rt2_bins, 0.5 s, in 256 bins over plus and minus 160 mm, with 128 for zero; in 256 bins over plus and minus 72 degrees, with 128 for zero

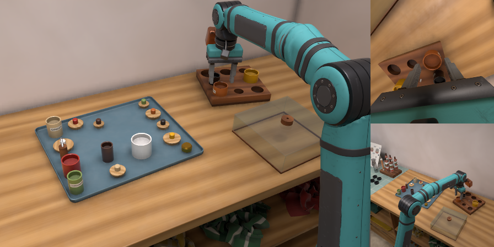R 784 152 87, 0 0 -100, 0 100 0, 60. Base. Camera -353 460 748, 80 -13 -59, -13 -99 4

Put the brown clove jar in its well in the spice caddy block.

0 80 191 144 128 128 128 142 128 128 128
